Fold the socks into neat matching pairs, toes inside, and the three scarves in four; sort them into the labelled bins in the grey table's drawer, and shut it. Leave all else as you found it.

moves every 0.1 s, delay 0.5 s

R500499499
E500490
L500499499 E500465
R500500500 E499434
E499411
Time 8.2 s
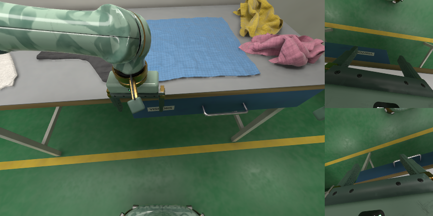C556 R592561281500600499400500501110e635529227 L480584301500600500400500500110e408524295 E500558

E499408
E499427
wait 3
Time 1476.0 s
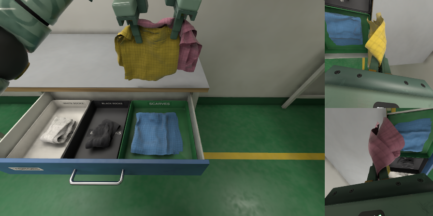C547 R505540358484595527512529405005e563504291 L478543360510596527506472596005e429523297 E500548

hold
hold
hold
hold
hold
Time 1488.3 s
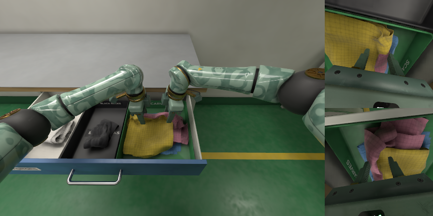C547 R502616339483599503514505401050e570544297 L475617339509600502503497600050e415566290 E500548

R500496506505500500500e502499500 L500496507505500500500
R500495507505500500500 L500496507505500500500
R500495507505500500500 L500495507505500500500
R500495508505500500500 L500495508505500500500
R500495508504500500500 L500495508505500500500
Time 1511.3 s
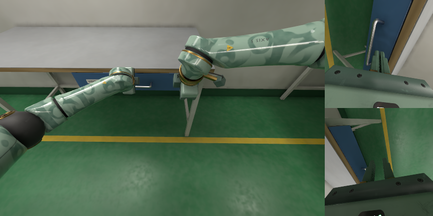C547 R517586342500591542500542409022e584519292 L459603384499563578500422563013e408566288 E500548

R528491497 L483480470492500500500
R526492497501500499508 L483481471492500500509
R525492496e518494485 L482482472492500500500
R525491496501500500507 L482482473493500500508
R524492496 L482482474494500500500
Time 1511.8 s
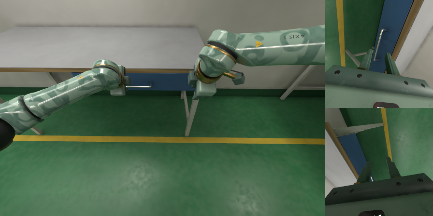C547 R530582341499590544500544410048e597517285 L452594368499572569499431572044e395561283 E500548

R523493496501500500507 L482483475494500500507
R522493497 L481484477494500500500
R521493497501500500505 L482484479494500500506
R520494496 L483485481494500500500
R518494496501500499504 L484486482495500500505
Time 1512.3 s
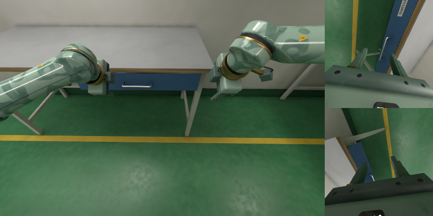C547 R545577339499589545501545411064e608516276 L442584352499580559499441580062e384553277 E500548

R515494497 L486488484496500500500
R513495498 L488490488497500500500
R508498498 L493495493
L498498497499500501500
R500499500
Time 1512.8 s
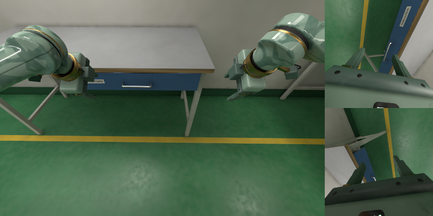C547 R557574338499589546501546411080e616517268 L432575341499586551499449586080e376546270 E500548

hold
hold
hold
hold
hold
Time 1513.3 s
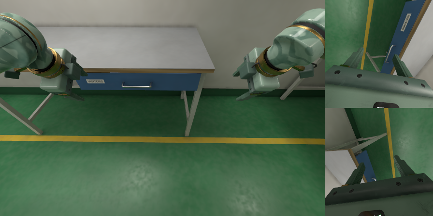C547 R561573337500588547501547412080e618517266 L428572337499588548500452588080e374544268 E500548

hold
hold
hold
hold
hold
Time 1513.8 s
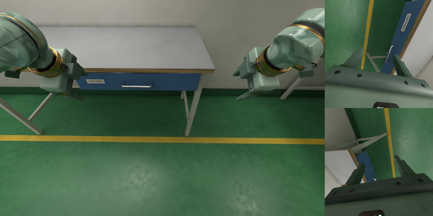C547 R561572337500588547501547412080e618517266 L428572337499588548500452588080e374544268 E500548

hold
hold
hold
hold
hold
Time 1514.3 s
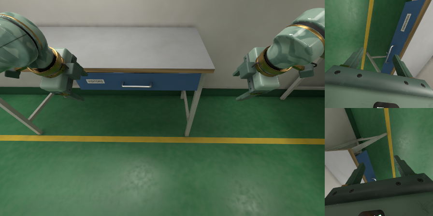C547 R561572337500588547501547412080e618517266 L428572337499588548500452588080e374544268 E500548

done
